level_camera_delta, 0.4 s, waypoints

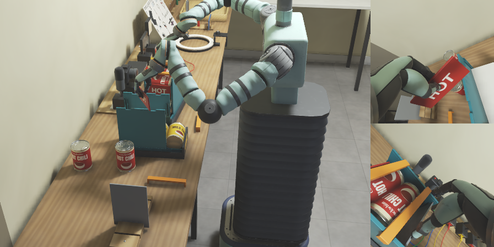R -89 906 2077, 0 100 0, -99 0 14, 81, tips 13 -10 103, 18 89 104, 3 90 105. L -173 863 1596, -4 100 -4, 92 5 39, 0, tips 13 -33 103, 18 -43 105, 4 -44 105. Base. Camera 1177, 0 53 85, 100 1 0

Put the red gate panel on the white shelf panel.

R500500500 L568514578488554506500t507462474i497527481m501516490
